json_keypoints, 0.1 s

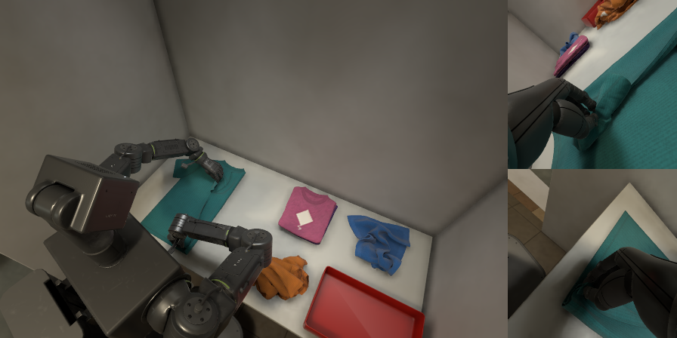R 219 150 23, 6 -29 -96, -20 93 -29, 0, tips 13 38 102, 18 49 106, 3 48 105, -10 46 103, -23 48 92. L 541 288 24, 5 -17 -99, -24 96 -17, 0, tips 13 -44 99, 19 -52 106, 3 -47 104, -11 -48 102, -24 -49 92. Base. Camera 91 -365 1069, 46 42 -78, 66 -75 -1
{"right": {"points": [211.5, 184.6, 137.4, 221.1, 140.9, 25.7, 217.1, 159.6, 19.8], "thumb": [13.1, 37.6, 101.7], "index": [18.4, 49.2, 105.6], "middle": [3.3, 48.4, 105.3], "ring": [-10.2, 46.1, 102.6], "little": [-23.3, 47.8, 91.9]}, "left": {"points": [535.1, 307.7, 142.3, 538.2, 297.4, 22.4, 543.0, 278.3, 25.8], "thumb": [12.8, -44.2, 98.9], "index": [19.5, -51.9, 106.2], "middle": [2.9, -46.7, 104.3], "ring": [-10.7, -47.7, 102.3], "little": [-23.7, -48.6, 91.5]}, "base": [0.0, 0.0, 0.000]}

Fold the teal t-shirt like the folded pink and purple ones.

{"right": {"points": [212.2, 177.0, 140.3, 221.8, 133.7, 27.6, 215.0, 165.4, 19.7], "thumb": [12.6, 23.6, 105.3], "index": [17.5, 53.3, 105.6], "middle": [3.4, 53.1, 105.2], "ring": [-10.2, 53.2, 102.0], "little": [-23.3, 54.5, 91.9]}, "left": {"points": [534.9, 305.9, 142.3, 535.2, 306.6, 20.7, 544.6, 268.5, 27.0], "thumb": [12.8, -18.4, 105.4], "index": [16.6, -53.7, 104.9], "middle": [3.4, -55.1, 105.4], "ring": [-10.7, -53.4, 102.3], "little": [-23.2, -55.1, 91.6]}, "base": [0.0, 0.1, 0.000]}
